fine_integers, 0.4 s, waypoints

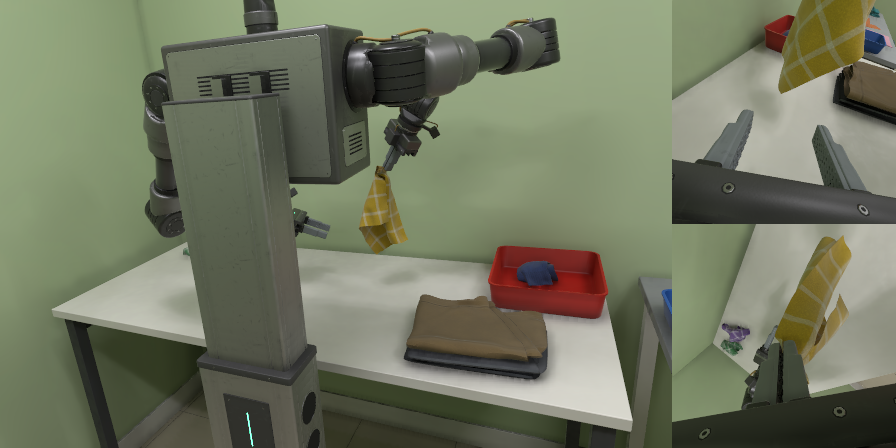R 477 -107 386, 18 51 -84, -59 -63 -51, 2. L 457 103 183, 26 -89 -37, -96 -28 0, 60. Base. Camera -789 -499 636, 87 39 -30, 39 -92 -8
47670,-10746,38630,-24149,8728,59,216,45710,10294,18319,17284,-12987,11655,6039,0,0,0

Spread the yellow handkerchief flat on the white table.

47517,-10458,38795,-25315,4468,1359,424,45708,10295,18319,17281,-12987,11657,6039,9,0,0
